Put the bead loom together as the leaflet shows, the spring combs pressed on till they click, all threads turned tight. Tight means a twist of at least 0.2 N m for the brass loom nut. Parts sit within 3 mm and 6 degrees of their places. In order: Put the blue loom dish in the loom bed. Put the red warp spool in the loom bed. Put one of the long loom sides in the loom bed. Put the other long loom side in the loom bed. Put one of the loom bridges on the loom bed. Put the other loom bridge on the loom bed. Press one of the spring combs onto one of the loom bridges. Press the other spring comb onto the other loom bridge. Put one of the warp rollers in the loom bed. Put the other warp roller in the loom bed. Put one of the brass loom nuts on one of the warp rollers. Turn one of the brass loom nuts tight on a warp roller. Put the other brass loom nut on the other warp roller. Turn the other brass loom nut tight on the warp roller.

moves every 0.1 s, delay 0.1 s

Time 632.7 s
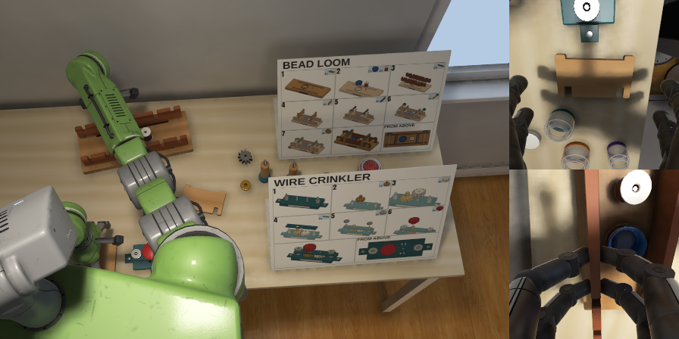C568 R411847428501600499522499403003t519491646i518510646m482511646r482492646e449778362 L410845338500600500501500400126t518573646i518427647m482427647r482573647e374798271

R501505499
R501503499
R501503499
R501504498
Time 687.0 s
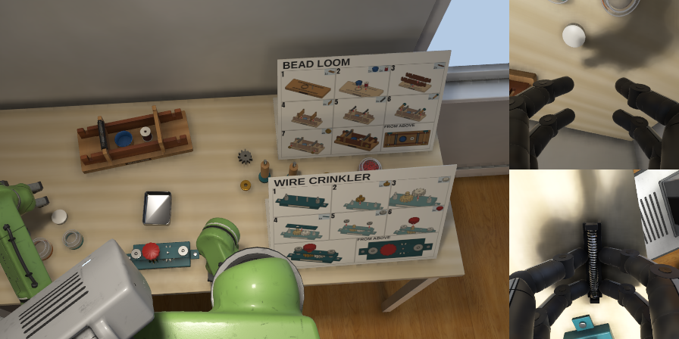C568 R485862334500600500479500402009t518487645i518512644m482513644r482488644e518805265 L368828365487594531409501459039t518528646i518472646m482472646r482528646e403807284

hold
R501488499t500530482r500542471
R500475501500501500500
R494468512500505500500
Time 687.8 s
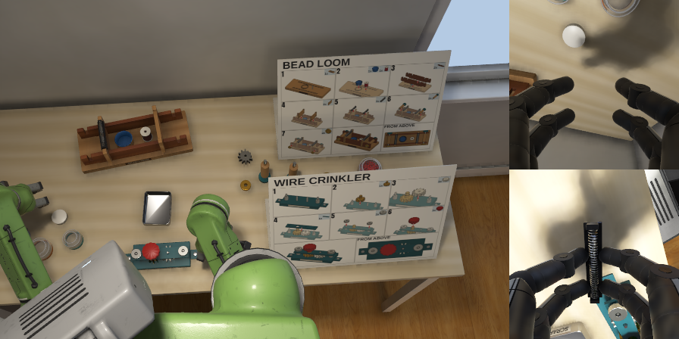C568 R478848349500600500461500408009t519488645i518513644m482513644r482488644e510802281 L368828365487594531409501459039t518528646i518472646m482472646r482528646e403807284

R474486552500518500500e474496554
R474486551501519500500
R474485551501519501500
R475486550501519501500
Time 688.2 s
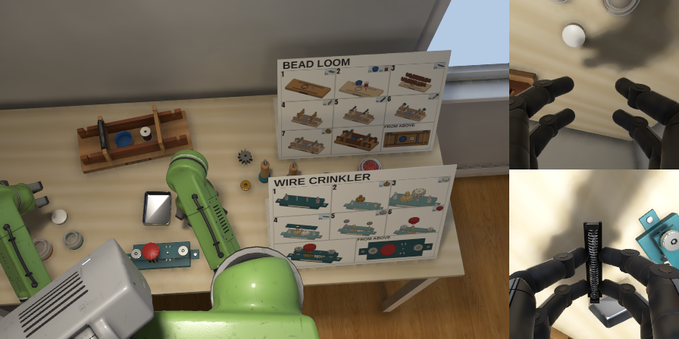C568 R468842370500600499439500421009t519488645i518513644m482513644r482488644e500799303 L368828366487594531409501459039t518528646i518472646m482472646r482528646e403807284

R475486551501519501500
R474487551501519500500
R474486552501519500500
R474486551502518500500
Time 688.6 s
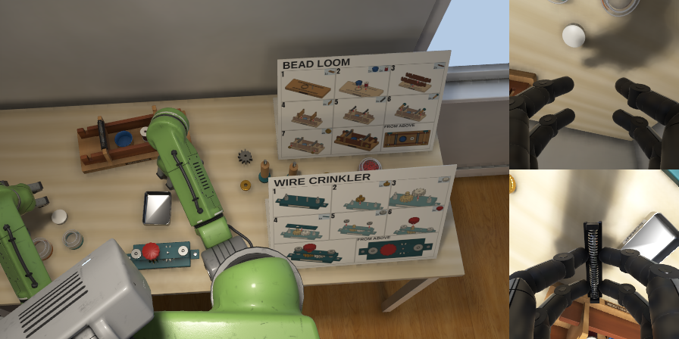C568 R457837392501600498420500440009t519488645i518513644m482513644r482488644e489790325 L368828365487594531409501459039t518528646i518472646m482472646r482528646e403807284

R474486551502519501500
R474486551502519501500
R475488551502518501500
R477494546502517501500
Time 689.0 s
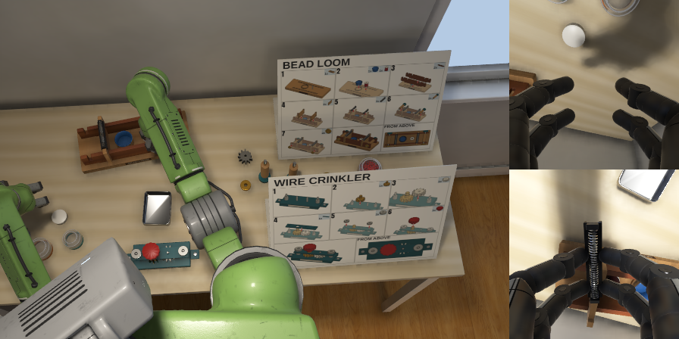C568 R446832413500600499407500463009t519488645i518513644m482513644r482488644e480778345 L368828365487594531409501459039t518528646i518472646m482472646r482528646e403807284

R481503538502514500500
R489513523502509500500
R496519509
R500516501
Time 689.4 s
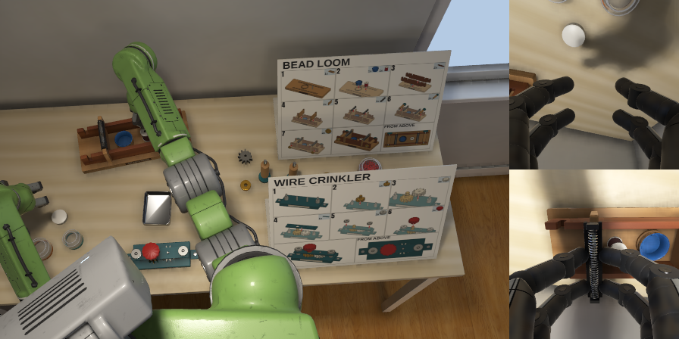C568 R441836424501600499403500477009t519488645i518513644m482513644r482488644e474770355 L368829366487594531409501459039t518528646i518472646m482472646r482528646e403807284

hold
hold
hold
R501500499
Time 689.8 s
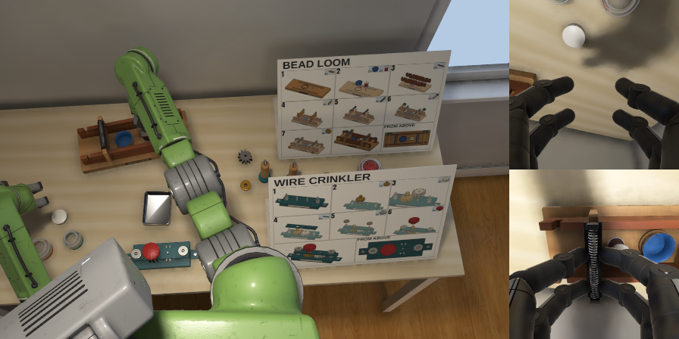C568 R441837424500600500403500477009t519488645i518513644m482513644r482488644e475771355 L368828365487594531409501459039t518528646i518472646m482472646r482528646e403807284

hold
R501500500
R501501502
R500502503500501500500
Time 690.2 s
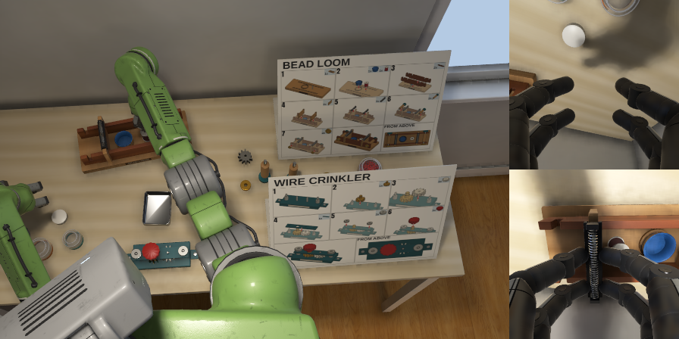C568 R441838425500600500403500477009t519488645i518513644m482513644r482488644e474771355 L368828365487594531409501459039t518528646i518472646m482472646r482528646e403807284

R499502504500501499500
R499502504500501499500
R500503503
R501503501t499530481i501459472m501459473r501542470
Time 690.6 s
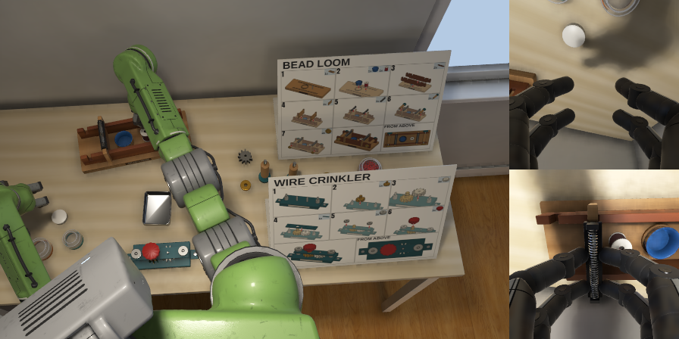C568 R440839427501600500402501478009t519488645i518513644m482513644r482488644e473769358 L368828366487594531409501459039t518528646i518472646m482472646r482528646e403807284

R501504499
R501504499
R501506498
R501506499
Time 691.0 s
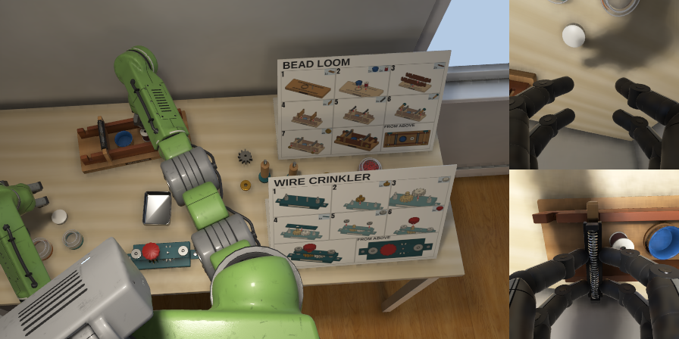C568 R440842427501600500402501478009t517488645i518513644m482513644r482488644e473769358 L368828365487594531409501459039t518528646i518472646m482472646r482528646e403807284

R501505499
R501505499
R501503498
hold
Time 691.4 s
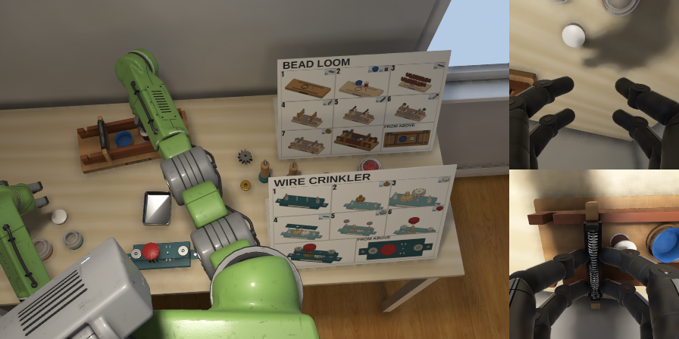C568 R440844427501600500402501478009t517488645i518513644m482513644r482488644e473769358 L368828365487594531409501459039t518528646i518472646m482472646r482528646e403807284

hold
hold
R501502499
R501504498
R501506498
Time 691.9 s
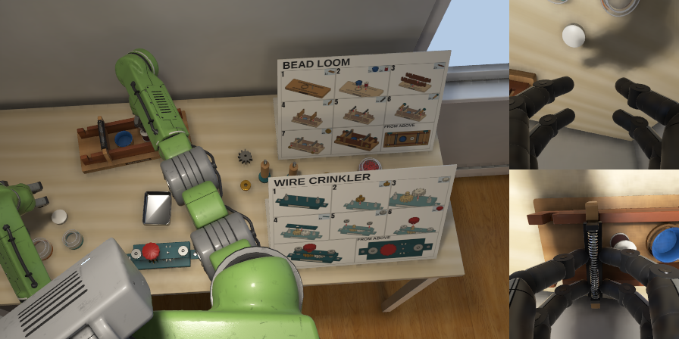C568 R440844427501600500402501478009t517488645i518513644m482513644r482488644e473769359 L368828365487594531409501459039t518528646i518472646m482472646r482528646e403807284

R501508498
R501509498
R501510498
hold
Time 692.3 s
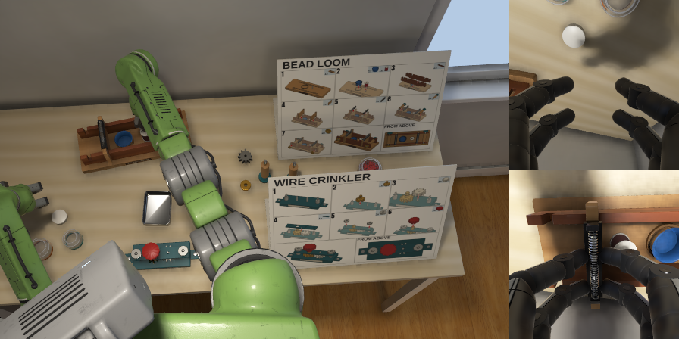C568 R440844427501600500402501478009t517488644i518513644m482513644r482488644e472768359 L368828365487594532409501459039t518528646i518472646m482472646r482528646e403807284

R501510498t501529482m500458471r500541471
hold
R502511498
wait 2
R501512498
hold
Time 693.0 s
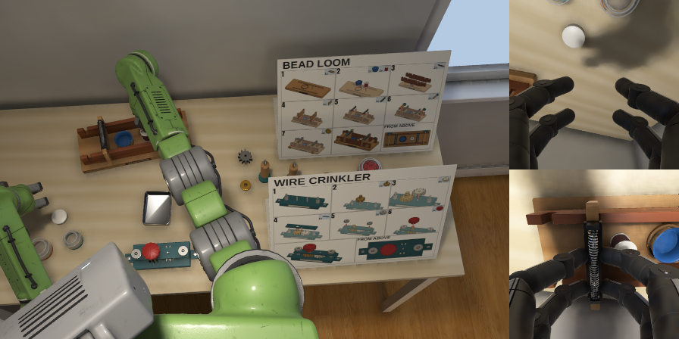C568 R440844427501600501403501478009t518488644i518513644m482513644r482488644e472768359 L368828365487594532409501459039t518528646i518472646m482472646r482528646e403807284

hold
hold
R500501501500500500500
hold
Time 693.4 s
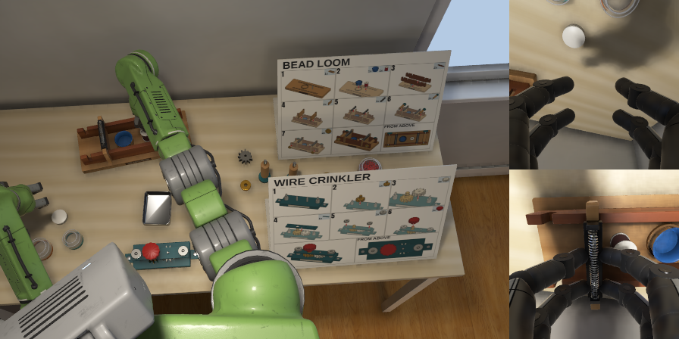C568 R440844427501600501403501478009t518488644i518513644m482513644r482488644e472768359 L368828365487594532409501459039t518528646i518472646m482472646r482528646e403807284

hold
hold
hold
hold
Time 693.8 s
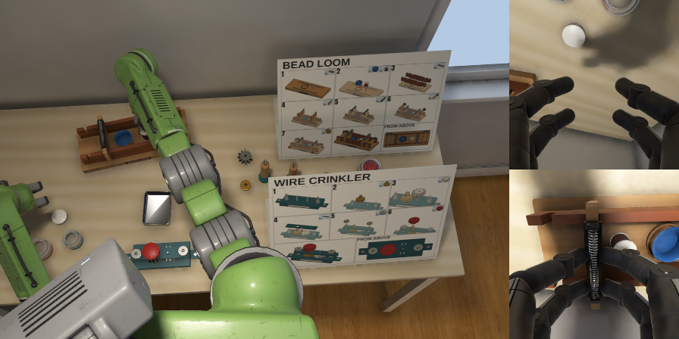C568 R440844428501600501403501477009t518488644i518513644m482513644r482488644e472768359 L368828365487594531409501459039t518528646i518472646m482472646r482528646e403807284

R501499499
hold
hold
hold
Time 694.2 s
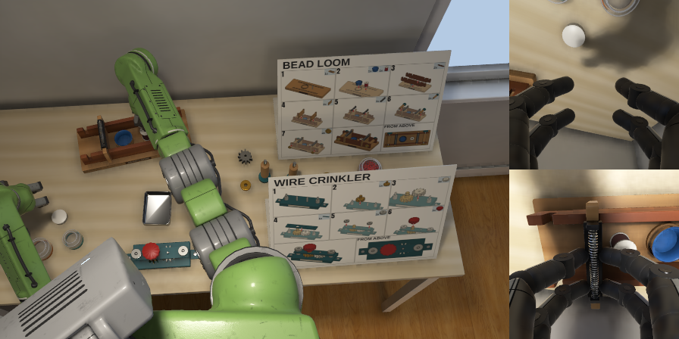C568 R440844428501600501403501477009t518488644i518513644m482513644r482488644e472768359 L368828365487594531409501459039t518528646i518472646m482472646r482528646e403807284

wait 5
Rt500520490i500470484m500470484r500530484
Rt500505498i500492497m500492497r500508497
Rt500499500i500501500m500501500r500499500
Rt500499500
Rt500499500i500501500m500501500r500499500
Rt500498500i500501500m500501500r500499500
R501499498t500498500i500502500m500502500r500498500
Rt500498499
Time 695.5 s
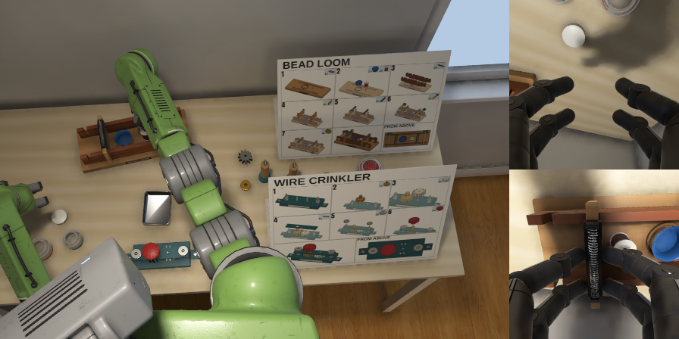C568 R440844428501600501403501478016t518484645i518516645m482516645r482485645e472768359 L368828365487594531409501459039t518528646i518472646m482472646r482528646e403807284

Rt500499500r500498500
Rt500498501i500503501m500503501r500496501
Rt500497501i500504501m500504501r500496501
Rt500497501i500504501r500496501
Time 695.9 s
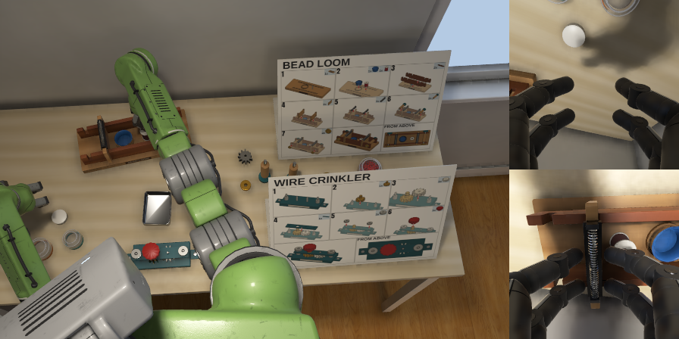C568 R440844428501600501403501478022t518481646i518519646m482519646r482481646e472768359 L368828365487594531409501459039t518528646i518472646m482472646r482528646e403807284

Rt500497501
Ri500502501m500502501
hold
R502498498 L505499500500499499500
R502494496499501500500 L518500503498495496500
R505487494 L533501506496490492500
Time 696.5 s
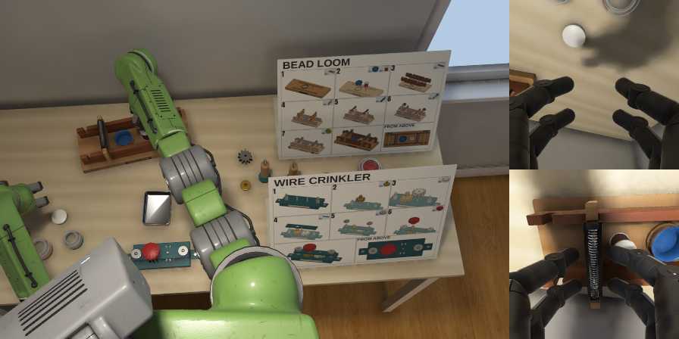C568 R440844428501600500403501478028t518478647i518522647m482522647r482479646e473768359 L369828366488594531409502458039t518528646i518472646m482472646r482528646e403807284

R512476494 L547503509494486488500
R523471492 L555503510494483485500
R538476489 L558503510493482484500
R550485486 L558503510493482484500
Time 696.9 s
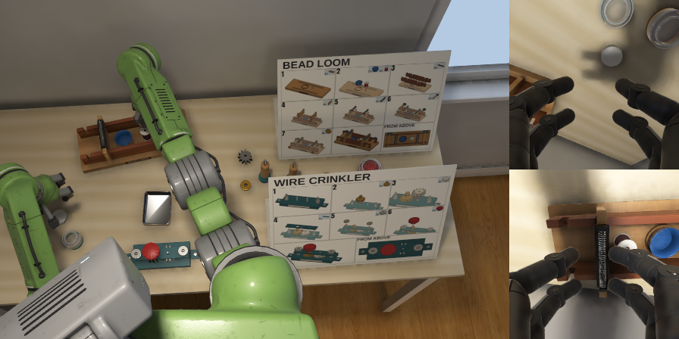C568 R446834426501600500402501478028t518478647i518522647m482522647r482479646e479772353 L389830369499598522422513439039t518528646i518472646m482472646r482528646e406801288

R556489485 L557503511494483484500
R556490485499500499500 L557503511494482483500
R555490485 L557503511494482483500e506494514
R555489486 L557504511494482483500
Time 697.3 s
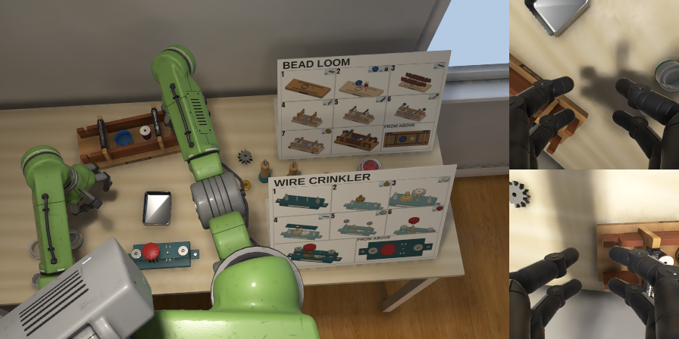C568 R468830420501600501402501479028t518478647i518522647m482522647r482479646e490777345 L413831374516598514444520420039t518528646i518472646m482472646r482528646e408796293

R555489486 L557504511494482483500
R555490485 L557504511493482483500
R555490485 L557503511494482484500
R555490485 L557504510494482484500
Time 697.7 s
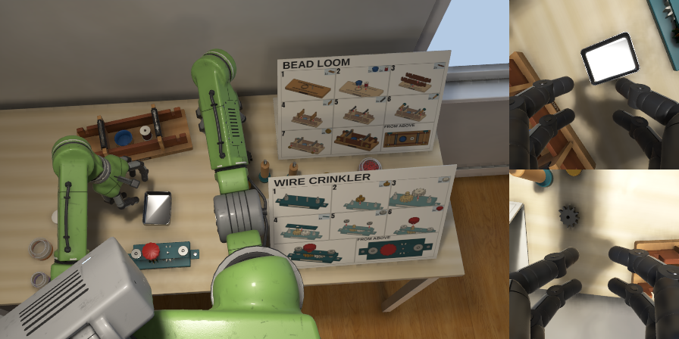C568 R490825414501600500402501478028t518478647i518522647m482522647r482479646e500779338 L437833378534593510471521407039t518528646i518472646m482472646r482528646e412795298

R555489485 L557504510494482483500
R555489485 L556504510494482483500
R555489485 L556504510495482483500
R551490486 L556504510495482483500
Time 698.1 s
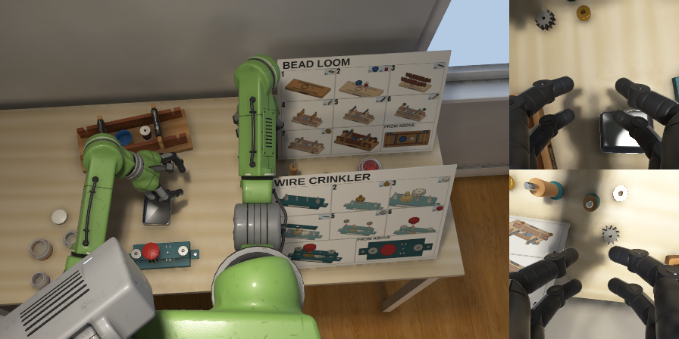C568 R512821408501600500402501478028t518478647i518522647m482522647r482479646e509778333 L461835383551585512499514401039t518528646i518472646m482472646r482528646e416795300

R544492488 L556504510494482483500
R532493491 L554505510495483485500
R517496494 L546509510496486488500
L537513508498490491500
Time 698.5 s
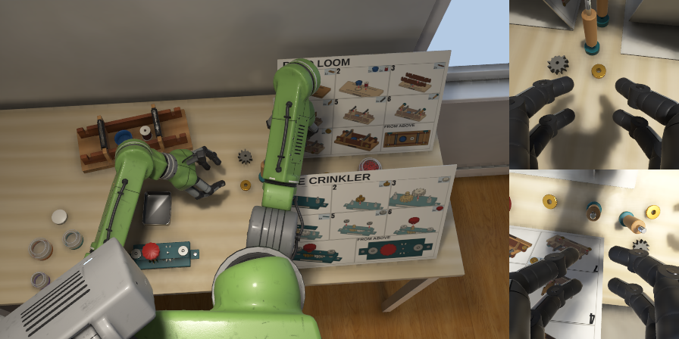C568 R529818404501600500402501479028t518478647i518522647m482522647r482479646e514777331 L484837387564575519525503403039t518528646i518472646m482472646r482528646e422797302

L527514507
L517513505501498498500
Re500494499 L508508503e504505504
hold
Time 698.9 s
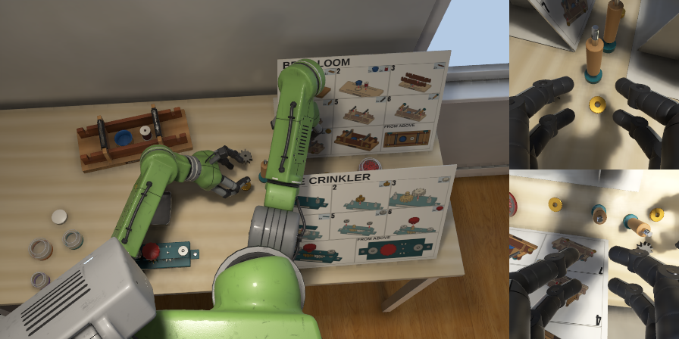C568 R529818404502600500402501478028t518478647i518522647m482522647r482479646e514777331 L495843390567571521531499405039t518528646i518472646m482472646r482528646e425798304

R500499498
hold
hold
hold
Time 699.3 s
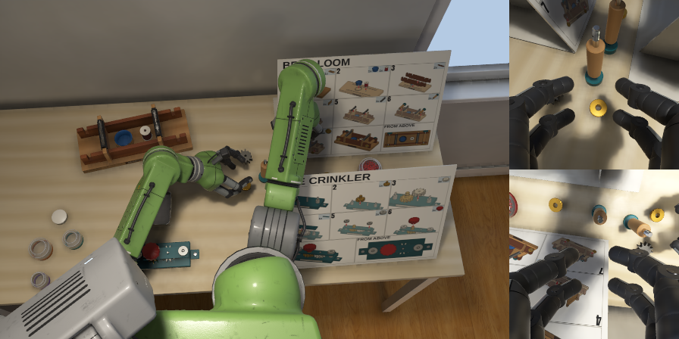C568 R529818404502600500402501478028t518478647i518522647m482522647r482479646e514776331 L495843390567571522531500405039t518528646i518472646m482472646r482528646e425799304

R498499499
R497499499
L499499499
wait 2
L507506501
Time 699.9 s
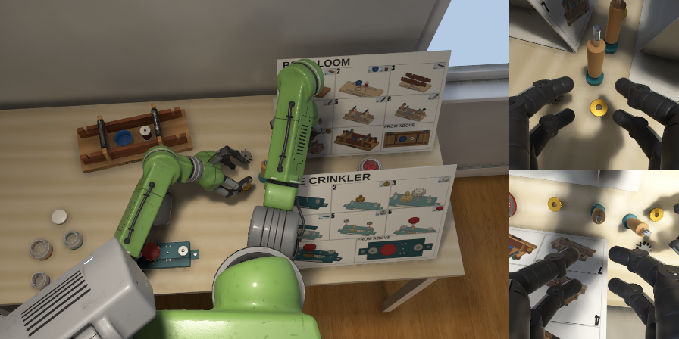C568 R529818404502600500402502479028t518478647i518522647m482522647r482479646e513776331 L495843390567571522531500405039t518528646i518472646m482472646r482528646e425799304

L514513503
L518517504
L518517505
L517516504501500499500
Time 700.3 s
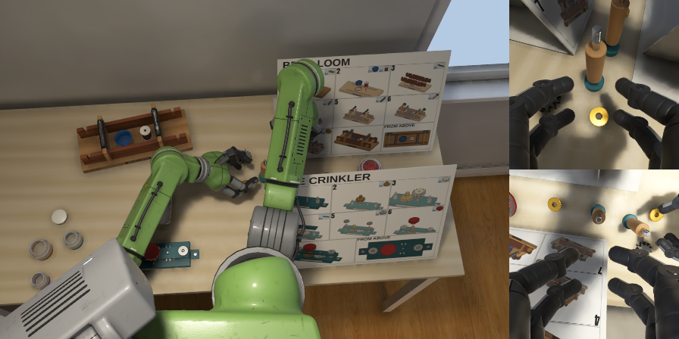C568 R529818404502600500402502478028t518478647i518522647m482522647r482479646e513776331 L501849392567571522531500405039t518528646i518472646m482472646r482528646e428798308

L515515504
L511512502
L507507501
L503503500
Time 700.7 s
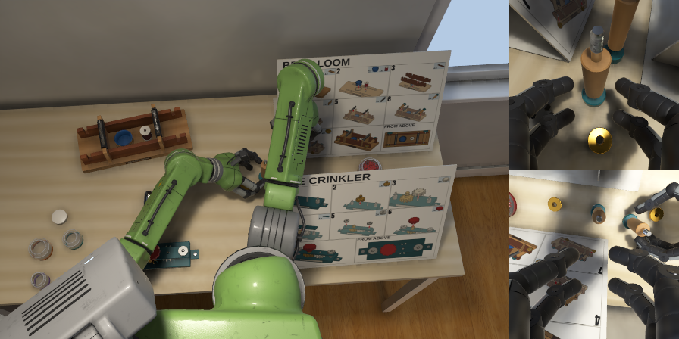C568 R529818404502600500402502478028t518478647i518522647m482522647r482479646e513776331 L507855393568570522531500405039t518528646i518472646m482472646r482528646e431797311

hold
hold
Lt500498500i500502500m500502500r500498500
Lt500492500i500508500m500507500r500492500
Lt500489500i500511500m500511500r500489500
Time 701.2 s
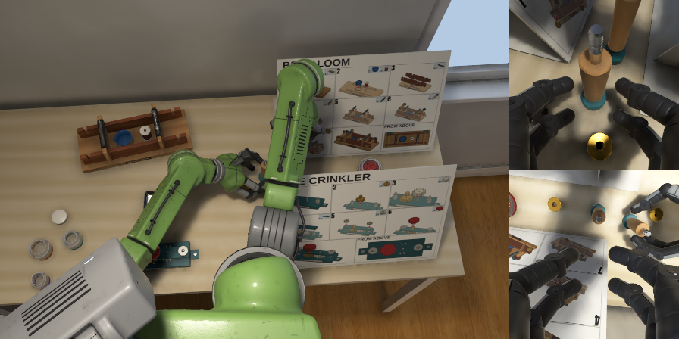C568 R529818404502600500402502478028t518478647i518522647m482522647r482479646e513776331 L507855394568570522531500405037t518526646i518473646m482473646r482527646e432797311

Lt500490500i500511500m500511500r500489500
Lt500497499i500505499m500505499r500495499
Lt500492497i500512496m500512496r500488496
Lt500486494i500520491m500518492r500482492
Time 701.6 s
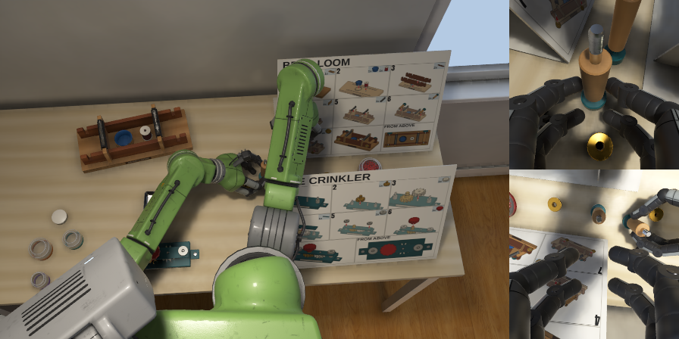C568 R529818404502600500402501479028t518478647i518522647m482522647r482479646e513776331 L507855394568570522531500405019t518518646i518482646m482484646r482516646e432797311

Lt500485494i500521491m500517492r500483492
Lt500484494i500522491m500512495r500488495
hold
hold
Li500523490
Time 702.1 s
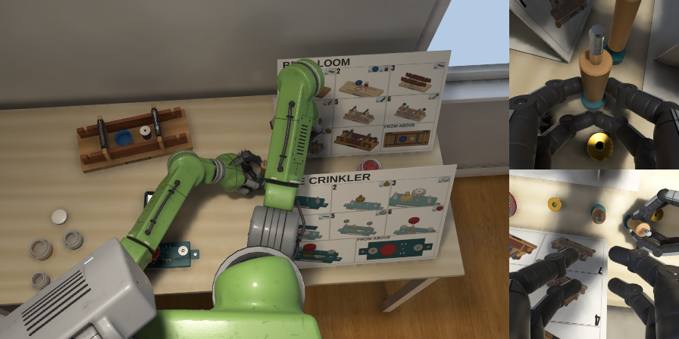C568 R529818404502600500402501478028t518478647i518522647m482522647r482479646e513776331 L507855394567570522531500405016t518516646i518484646m482494642r482506642e432797311

hold
L499497499
L499486499i500522491m500509496
L497474499501500501500
L486467498504502504500
L472467496507505507500t500485494i500521491r500491496
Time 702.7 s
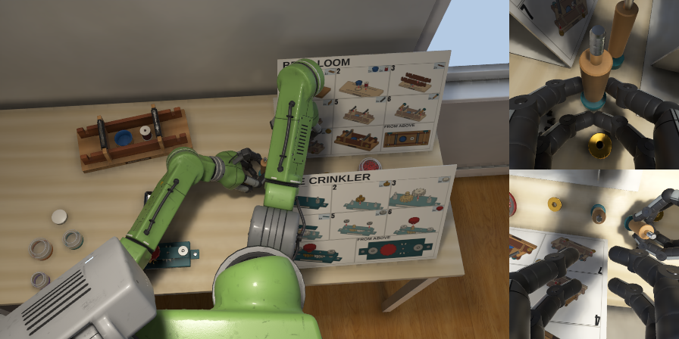C568 R529818404502600500402501478028t518478647i518522647m482522647r482479646e513776331 L506849394567571523531502405016t518516646i518484646m482494642r482506642e430796309

L457472495511508511500
R497500498t500497500i500503500m500503500r500497500 L447477495514511514500
R485504495500497498500t500494500i500506500m500506500r500493500 L442482495516512515500t500486494i500520491m500508496r500492496
R471510491498493496500 L441482495516512515500i500520492m500507497
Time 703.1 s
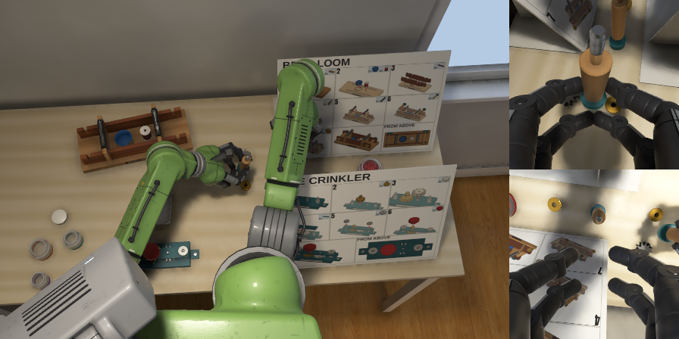C568 R528818404502600500402502478031t518477647i518524647m482524647r482477646e512776330 L488838393558576528518522404016t518516646i518484646m482494642r482506642e423798302

R458516486497490495500 L441483494516511516500i500519492r500493497
R449518483496488494500 L441482494516511516500
R445520482496487494500 L442483494516511516500
R445521482496487494500 L442483495515511516500
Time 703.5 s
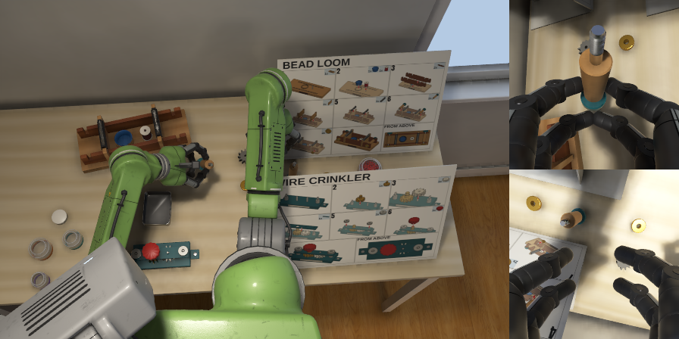C568 R510825399510599496407508464040t518473647i518528647m482528647r482472646e504781325 L464831391547580539496545411016t518516646i518484646m482494642r482506643e416800293

R446522482495486494500 L442484496515511516500
R449521483494484493500 L441485498516512516500
R463517487493479490500 L441490503517512517500
R480513490491474488500 L442496510517512517500
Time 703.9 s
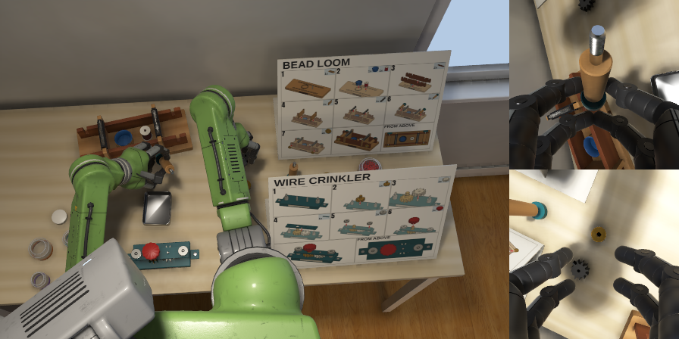C568 R489834392522597492418513444040t518473647i518528647m482528647r482472646e496783323 L440824391536578550472561426016t518516646i518484646m482494642r482506643e411802286

R501507495489471486500e489498504 L444503519517511517500
R516503498489472486500 L448508525517511516500
R523501500489472486500 L450512529517511516500
R525501500488472485500 L452514531517511516500
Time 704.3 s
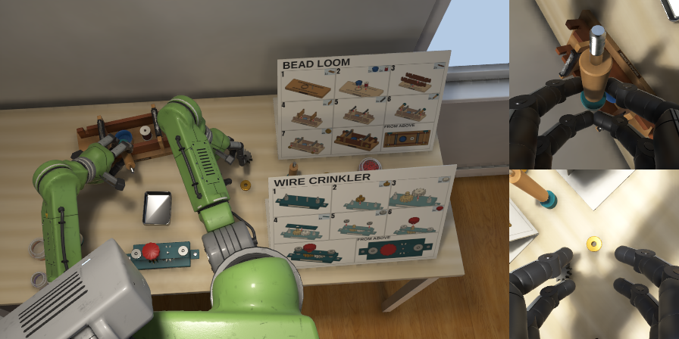C568 R491837390544589491450516415040t518472647i518528647m482528647r482472646e492785324 L418826400529572563447567448016t518516646i518484646m482494642r482506643e407805288

R525500499488472484500 L452515532517511516500
R525501499488473484500 L452516531516510516500
R527505499489476486500 L458519527514508514500
R528510500491480488500 L467523521512506511500
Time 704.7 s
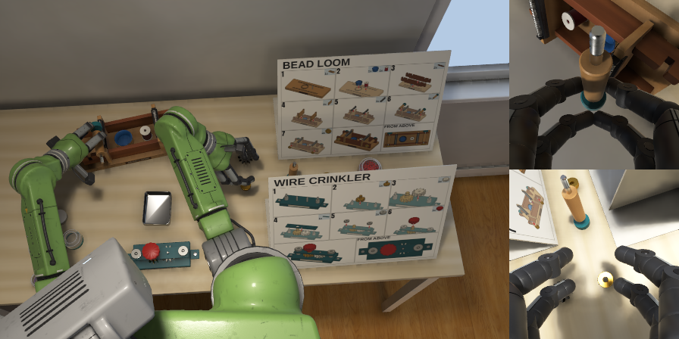C568 R502837391564577498489506401040t518472647i518528647m482528647r482472646e493793321 L398832413525563574426562472016t518516646i518484646m482494642r482506643e402807294

R526514500495487492500e507510489 L481525511507504506500
R521515500498494496500 L492524504503501503500e497505502
R513509499e504502497 L499515500
hold
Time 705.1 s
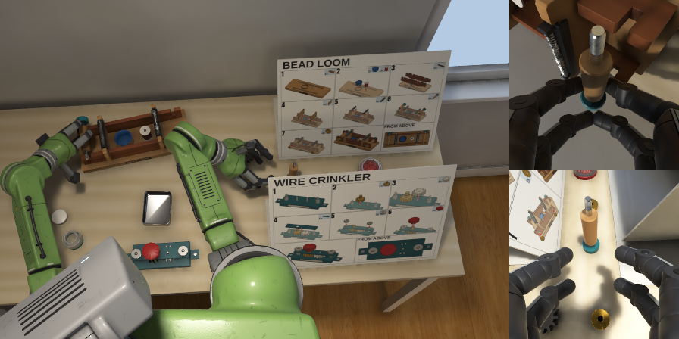C568 R512842391571570503505499400040t518472647i518528647m482528647r482472646e496797317 L391842418524558578421558481016t518516646i518484646m482494642r482506643e400809296

hold
R500501499
hold
hold
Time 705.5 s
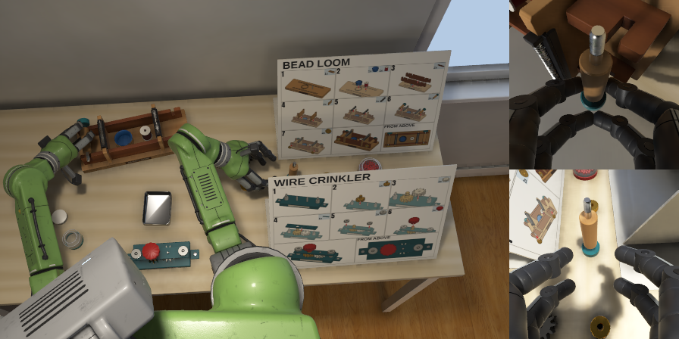C568 R513843391571570503505499400040t518472647i518528647m482528647r482472646e496797317 L391843418524558578421558481016t518516646i518484646m482494642r482506643e400808296

L501499499
R501500499
L501499499
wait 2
L500499501
L499499503501500500500
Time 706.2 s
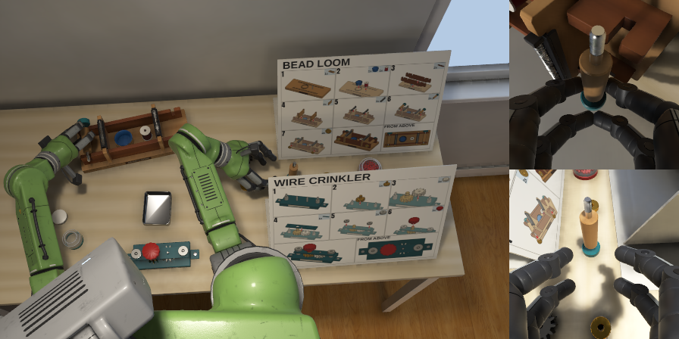C568 R513843391571570503505499400040t518472647i518528647m482528647r482472646e496797317 L391843418524558578421558481016t518516646i518484646m482494642r482506643e400808296

L499500503
L499503501
L500504500
L500505499
